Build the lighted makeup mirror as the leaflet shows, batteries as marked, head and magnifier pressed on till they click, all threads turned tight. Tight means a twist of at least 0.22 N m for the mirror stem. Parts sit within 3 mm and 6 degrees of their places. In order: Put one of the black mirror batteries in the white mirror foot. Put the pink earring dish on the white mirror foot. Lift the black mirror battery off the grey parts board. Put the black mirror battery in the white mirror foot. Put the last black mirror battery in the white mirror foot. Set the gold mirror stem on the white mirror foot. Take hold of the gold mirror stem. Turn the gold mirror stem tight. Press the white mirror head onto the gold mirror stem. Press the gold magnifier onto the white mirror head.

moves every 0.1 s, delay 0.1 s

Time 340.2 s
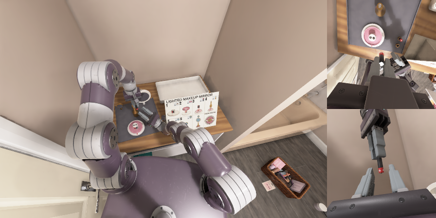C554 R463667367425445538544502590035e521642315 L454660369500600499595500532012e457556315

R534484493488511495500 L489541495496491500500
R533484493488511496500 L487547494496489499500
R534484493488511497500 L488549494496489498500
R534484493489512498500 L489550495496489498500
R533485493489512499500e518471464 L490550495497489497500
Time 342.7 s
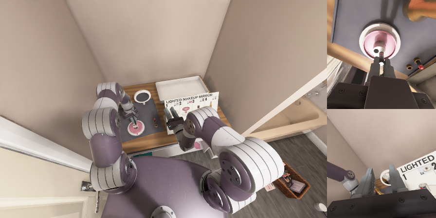C554 R508650359461491592584538539035e533587299 L443707366510599486580500560012e446592335

L500502500
L501502499
hold
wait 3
L500500499
L500500500
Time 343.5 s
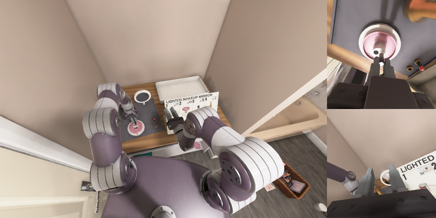C554 R508650359461491592584538539035e533587300 L443708366510599486580500560012e445593335

hold
hold
L501499498505500503500
L502500496509500506500
L503502495509500507500
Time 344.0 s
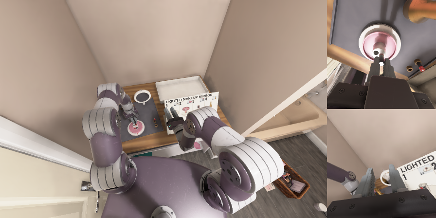C554 R508650359461491592584538539035e533587299 L443709366509599489580500560012e446593335

L503505496507500506500
L501509497504500503500
L501513498
L500514499
L500512499
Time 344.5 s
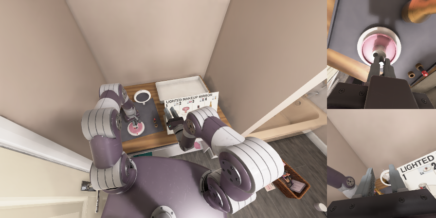C554 R508650359461491592584538539035e533587300 L444712365501600500580499560012e449593334

L500507498
L500502499500500501516
L500500499
hold
hold
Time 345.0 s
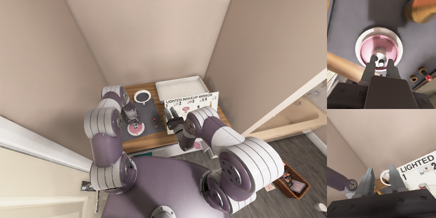C554 R508650359461491592584538539035e533587300 L444717365500600500580500560028e449596334

hold
hold
L501488499
L502479500
L512478503500502500500
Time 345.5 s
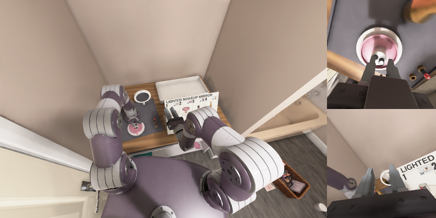C554 R508650359461491592584538539035e533587299 L444713365500600500580500560028e449594334

L523482507500504500505
L533489512500505500500
L540496516500506500500
L542500516500506500500
L542503516500506499500
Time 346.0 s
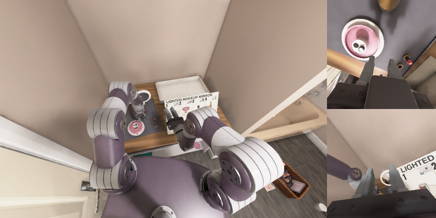C554 R508650359461491592584538539035e533587300 L457707371500600500584501554033e459590335

L541506516501506499500
L539508515501505499503
L530510511
L520511507500502500500
L510507503
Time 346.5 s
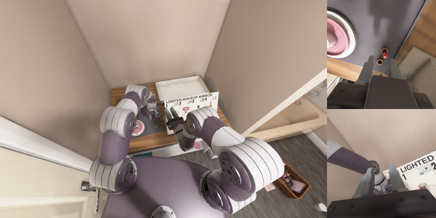C554 R508650359461491592584538539035e533587299 L479712380499600499589501546036e471598337

L503501500501500499500
hold
hold
hold
hold
L499508501
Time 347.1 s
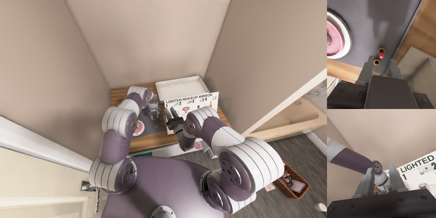C554 R508650359461491592584538539035e533587300 L480713380500600500589500546036e473600338

L497517503
L498517502
L499512500
L500506499
hold
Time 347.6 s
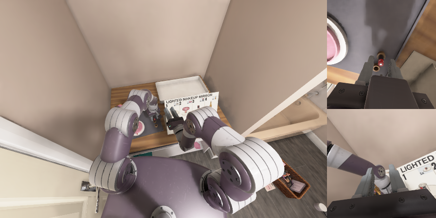C554 R508650358461491592584538539035e533587299 L480720381500600500589500546036e472607339

hold
L500499498500500500464
hold
hold
hold
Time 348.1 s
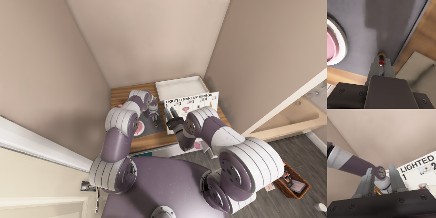C554 R508650359461491592584538539035e533587299 L479721381500600500589500546012e472608339

hold
hold
L500486499
L499473499500499500500
L494475497499493501500
L487483493498486501500
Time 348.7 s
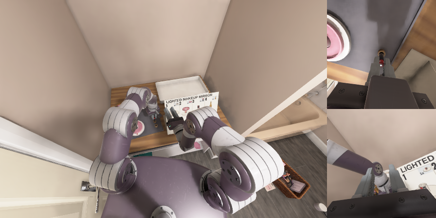C554 R508650358461491592584538539035e533587299 L479714381500600500588500548012e472602338

L480486491498480501500
L475484488497474503500
L469483486497468504500
L464483483498464506500
L461484482499462507500
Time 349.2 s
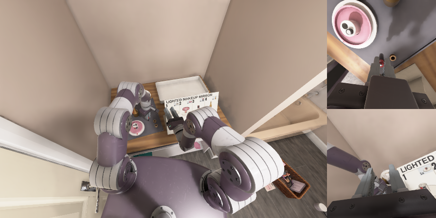C554 R508650359461491592584538539035e533587299 L465706375497600495555506583012e466593336

L461486482500462508500
L463490484502464508500
L467494485503467508500
L473499487504473507500
L479503489504479506500
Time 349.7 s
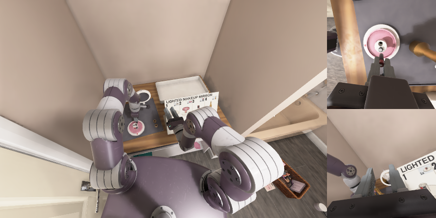C554 R508650359461491592584538539035e533587300 L446701367488599494490505599012e456585333

L486505492503485504500
L492506495502490503500
hold
L500500499501499500500
L501499499
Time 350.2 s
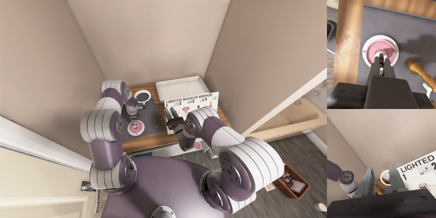C554 R508650359461491592584538539035e533587299 L440703364484598495470500595012e454586331

hold
hold
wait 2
L501504500
L501509500
L501507500
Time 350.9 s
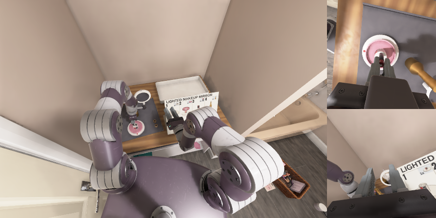C554 R508650359461491592584538539035e533587300 L440704364484599495470500595012e453587332

L501503499
L502502499
L503502500
L502502500
L500502499
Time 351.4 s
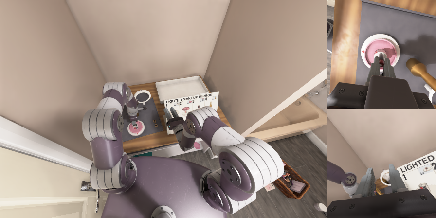C554 R508650359461491592584538539035e533587300 L441707364484599495470500595012e454589333

L500502499
hold
hold
hold
L499499498502500495500
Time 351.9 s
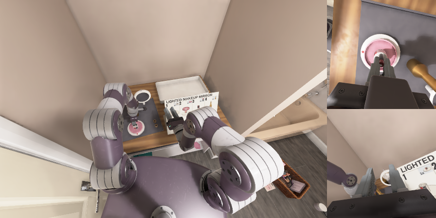C554 R508650359461491592584538539035e533587300 L441708364484599495470500595012e454590333

L497501498503500490500
L496502498504500489500
L496504498504500490500
L498509499502500494500
L500513499
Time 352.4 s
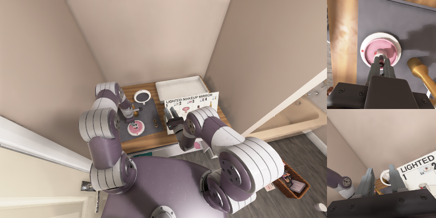C554 R508650359461491592584538539035e533587300 L439710364500600500470500595012e447589332

L500514499
L500512499
L500506499
L500501499500500500516
hold
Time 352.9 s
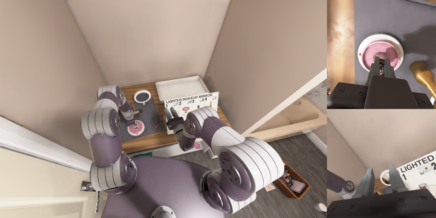C554 R508650359461491592584538539035e533587299 L439716363501600500470500595012e445595334

hold
hold
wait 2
L501488499
L501478500501499500503
L500478505500494501500
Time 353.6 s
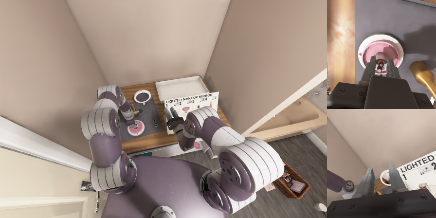C554 R508650359461491592584538539035e533587299 L439716363501600500470500595028e445594333

L498481511499489501510
L498479519500484500500
L498475525500480500507
L498471530500477500500
L498470533500475500505
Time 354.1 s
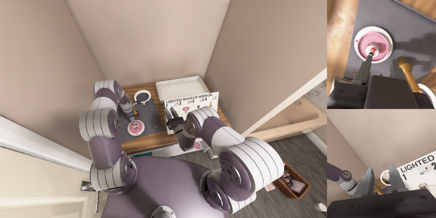C554 R508650359461491592584538539035e533587300 L438703372500600500448500585045e446587333

L499471534500474500500
L500473534500475500500
L501477532500478500500
L501482527500482500500
L502489520501487500500
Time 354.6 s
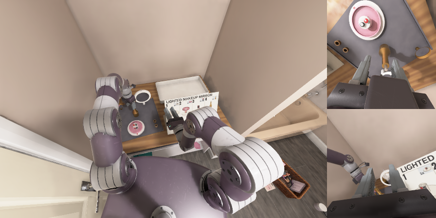C554 R508650359461491592584538539035e533587299 L437689389500600500417500555050e447587337

L503496514501491500500
L502499507
hold
L501499499500500500500
hold
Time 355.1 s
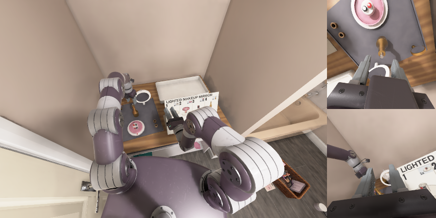C554 R508650358461491592584538539035e533587299 L437686398500600500408500539050e447590340

hold
L499512498
L498525498
L499533499501500500500
L499534499
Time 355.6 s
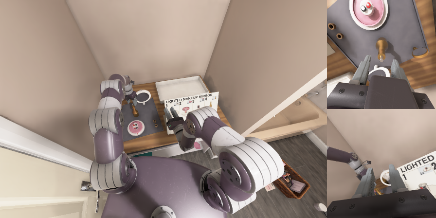C554 R508650359461491592584538539035e533587300 L437691398500600499408500539050e447595341

L499528499
L500520499
L501510499
hold
hold
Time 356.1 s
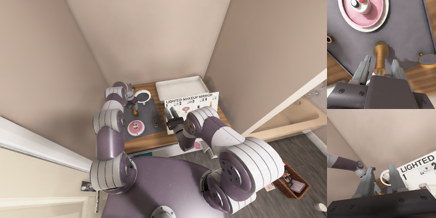C554 R508650358461491592584538539035e533587299 L436705398500600500408500539050e446606342

hold
hold
L501499499500500500460
L501499499500500500460
L500498499500500500460
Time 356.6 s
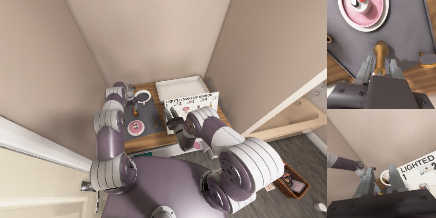C554 R508650358461491592584538539035e533587299 L436705398500600500408500539027e446606342

L500498499500500500490
L501498499500500500490
L501499498500500500490
hold
hold
hold
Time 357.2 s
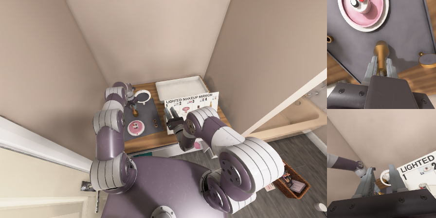C554 R508650358461491592584538539035e533587299 L436705398500600500408500539021e446606342

hold
hold
hold
L501498498
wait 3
L501487494501499500500
L502475487501497500500
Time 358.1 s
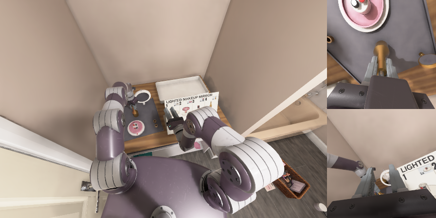C554 R508650358461491592584538539035e533587299 L436705397500600500408500539021e446606342

L504469476500496500500
L506468466499495500500
L507469461499494500500
L508473459499494500500
L508479458498495500500
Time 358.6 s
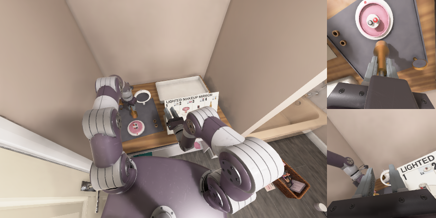C554 R508650358461491592584538539035e533587299 L438692386500600502405499532021e447583334

L508485458498495500500
L506494464499495500500
L504501473499496500500
L502502485
hold
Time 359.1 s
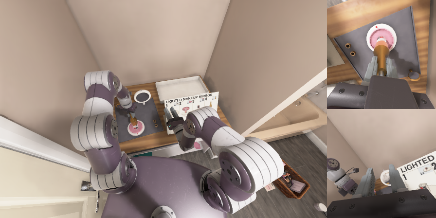C554 R508650359461491592584538539035e533587300 L442685365500600501403500522021e449570325

L501498499
hold
hold
hold
hold
hold
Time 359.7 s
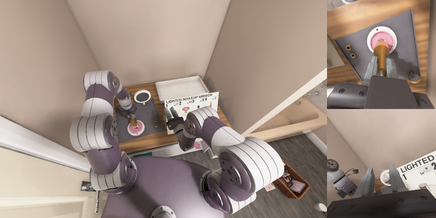C554 R508650359461491592584538539035e533587300 L442685364500600500402500522021e449570324

L500500499
L500502500
L500504500
L500504500
L500504499
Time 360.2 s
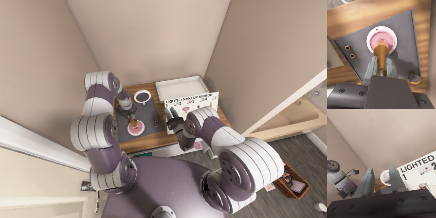C554 R508650359461491592584538539035e533587300 L442687364500600500402500522021e449571325

L500504499
L501504499
L501504499
L501504499
L501504498
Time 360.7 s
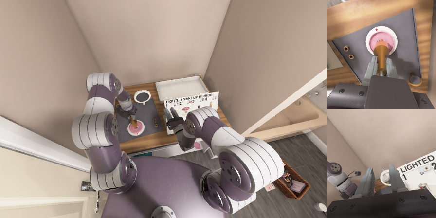C554 R508650359461491592584538539035e533587300 L442690365500600500402500522021e449574326

L501504498
L500504499
L500504499
L501504499
L501504499
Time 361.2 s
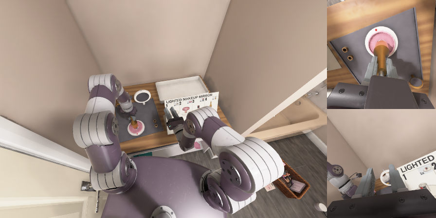C554 R508650359461491592584538539035e533587300 L442693365500600500402500522021e449576328

L501504499
L501504499
L501504499
L500504499
L500504499
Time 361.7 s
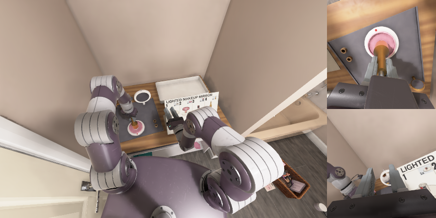C554 R508650359461491592584538539035e533587300 L442697365500600500402500522021e449578329

L501504499
L501504499
L501504499
L501498499
L500498499
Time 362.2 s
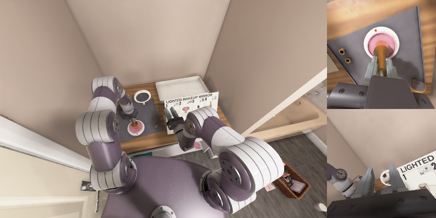C554 R508650359461491592584538539035e533587300 L442699365499600500402499522021e448580330

hold
hold
hold
hold
L500498499500504500500
L500499499500522500500
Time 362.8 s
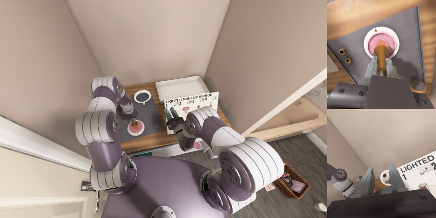C554 R508650359461491592584538539035e533587300 L442699364500600500403500523021e448580330

L500499499500542500500
L500499499500551500500
L500499499500552500500
L500499499500552500500
L500499499500552501500
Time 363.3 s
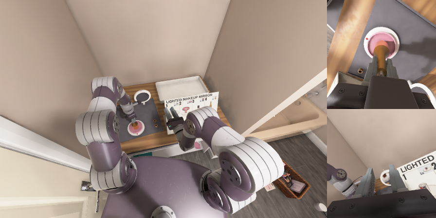C554 R508650359461491592584538539035e533587300 L442699365500600500451500587021e448580330

L500499499500552501500
L500499499500553501500
L500499499501553501500
L499499499501552501500
L500499500501552501500
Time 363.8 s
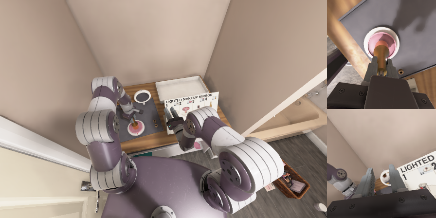C554 R508650359461491592584538539035e533587300 L442699364500600500548500588021e448580330

L500499500501552501500
L500499500501552500500
L500499500501553500500
L500499500501553500500
L500499500501552500500
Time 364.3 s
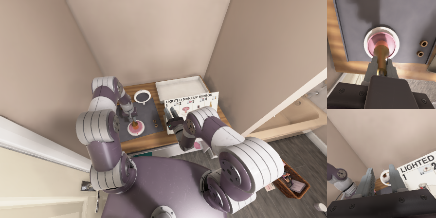C554 R508650359461491592584538539035e533587300 L442699365500600499599500516021e448581330

L500499500502552500500
L500499500502552500500
L500499500501552500500
L500499500501552500500
L500499499501552500500
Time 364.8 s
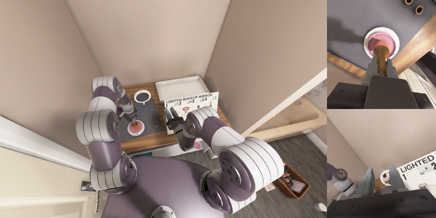C554 R508650359461491592584538539035e533587300 L442699365500600499558500419021e448581330

L500499499501552500500
L500499500501552500500
L500499499501552500500
L500499499501552500500
L500499500501552500500
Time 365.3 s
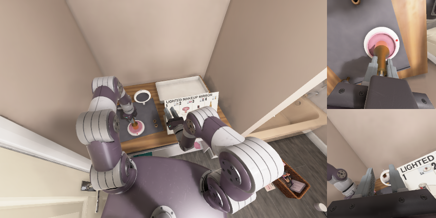C554 R508650359461491592584538539035e533587300 L442699365500600500463500407021e448581330

L500499499501552500500
L500499499501549500500
L500499499501530500500
L500499499501510500513
hold
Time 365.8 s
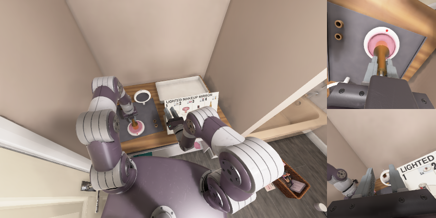C554 R508650359461491592584538539035e533587300 L442699364500600500409500459026e448580330

hold
hold
L501499499500496500500
L501499499500477500500
L501499499500456500500
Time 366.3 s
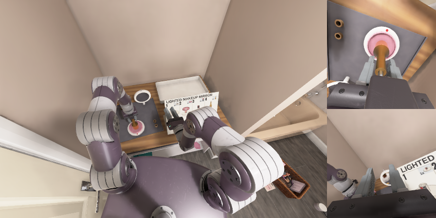C554 R508650359461491592584538539035e533587300 L442699365500600500412500453034e448580330

L500499499500447499500
L500499499500446499500
L501499499500446500500
L501499499500446500500
L501499499500446500500
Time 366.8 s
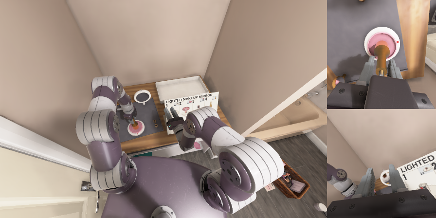C554 R508650359461491592584538539035e533587300 L442699365500600501493501400034e448580330

L501499499500446500500
L501499499500446499500
L500499498500446499500
L500499498499446500500
L501499499499446500500
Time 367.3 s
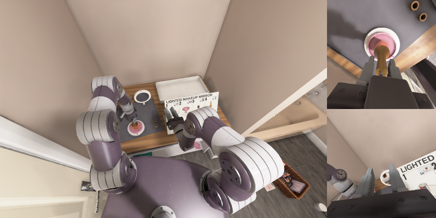C554 R508650359461491592584538539035e533587300 L442699364500600501583500444034e448580330

L501499499500446500500
L501499499501446500500
L501499499500445499500
L500499499500445499500
L500499499500446500500
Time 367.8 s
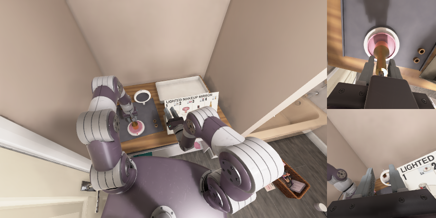C554 R508650359461491592584538539035e533587300 L442699365500600500590500544034e448580331

L501499499500446500500
L501499499500446500500
L501499499500446500500
L501499499501446500500
L500499499501446500500
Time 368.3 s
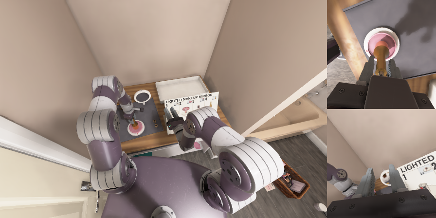C554 R508650359461491592584538539035e533587300 L442699365500600500508500600034e448580331

Re500500501 L500498499500446499500e500502497
L501499499500446499500
L501499499500446500500
L501498499500450500500
L501499499500469500500
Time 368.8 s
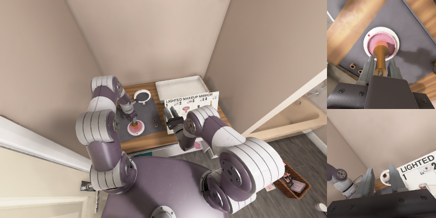C554 R508649359461491592584538539035e533586300 L442698365500600500418500557034e448580330

L500499499
hold
hold
L501499499500500500500
L501499499500500500466
hold
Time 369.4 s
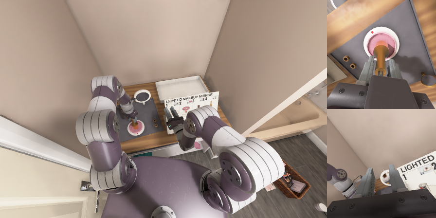C554 R508649359461491592584538539035e533586300 L442698365500600500409500542034e448580330

hold
hold
hold
hold
L500499499500523500500
L500499499500546500500
